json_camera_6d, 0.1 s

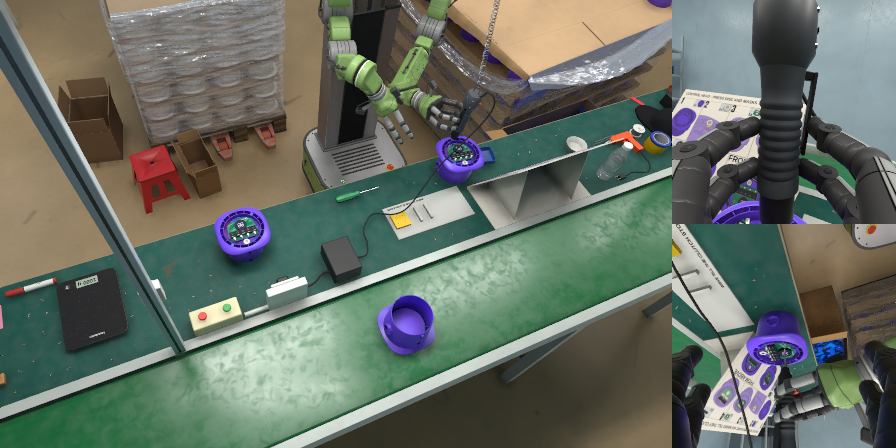R 205 -331 1592, 54 39 75, -14 -84 53, 126, tips 18 -74 147, 18 74 147, -18 74 147, -18 -74 147. L 404 -341 1636, 70 52 -48, -71 51 -48, 36, tips 19 26 152, 18 -26 149, -18 -26 145, -18 18 146. Base. Camera 1400, 8 -54 -84
{"right": {"position": [0.205, -0.331, 1.592], "rotation": [-0.832, 0.391, 0.393, -0.142, -0.836, 0.530], "gripper": 0.126, "thumb": [0.018, -0.074, 0.147], "index": [0.018, 0.074, 0.147], "middle": [-0.018, 0.074, 0.147], "ring": [-0.018, -0.074, 0.147]}, "left": {"position": [0.404, -0.341, 1.636], "rotation": [0.005, -0.684, -0.729, -0.710, 0.511, -0.484], "gripper": 0.036, "thumb": [0.019, 0.026, 0.152], "index": [0.018, -0.026, 0.149], "middle": [-0.018, -0.026, 0.145], "ring": [-0.018, 0.018, 0.146]}, "base": [0.000, 0.000, 0.000]}

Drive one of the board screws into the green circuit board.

{"right": {"position": [0.205, -0.331, 1.592], "rotation": [-0.832, 0.391, 0.393, -0.142, -0.836, 0.530], "gripper": 0.126, "thumb": [0.018, -0.074, 0.147], "index": [0.018, 0.074, 0.147], "middle": [-0.018, 0.074, 0.147], "ring": [-0.018, -0.074, 0.147]}, "left": {"position": [0.404, -0.341, 1.636], "rotation": [0.013, -0.689, -0.725, -0.708, 0.505, -0.494], "gripper": 0.021, "thumb": [0.019, 0.005, 0.147], "index": [0.018, -0.009, 0.145], "middle": [-0.018, 0.022, 0.118], "ring": [-0.018, -0.030, 0.112]}, "base": [0.000, 0.000, 0.000]}
